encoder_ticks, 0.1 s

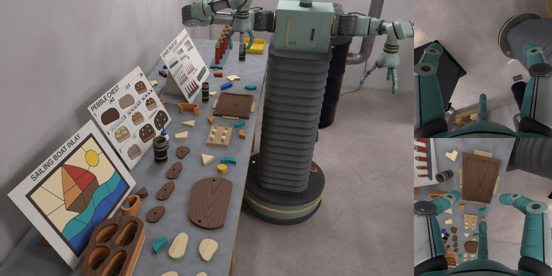R joints 102 65 -60 142 -108 141 139, 264 -283 300, 0 0 -100, 33 94 0, 74, tips 0 -52 147, 36 20 144, -36 20 144. L joints 111 75 -96 126 -119 121 -80, 356 364 224, 0 0 -100, 0 -100 0, 142, tips 0 82 147, 71 -41 147, -71 -41 147. Torso joints 430. Base. Camera 2058 -61 981, -81 -18 -55, -21 98 0
3213,2787,1360,3661,820,3649,3634,74,0,-52,147,36,20,144,-36,20,144,3306,2897,957,3481,690,3427,1141,142,0,82,147,71,-41,147,-71,-41,147,430,0,0,2048

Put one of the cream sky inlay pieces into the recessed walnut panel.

3276,2977,1310,3647,743,3753,3432,57,0,-42,144,29,17,135,-30,17,135,3306,2896,956,3480,689,3427,1141,142,0,82,147,71,-41,147,-71,-41,147,430,0,0,2048
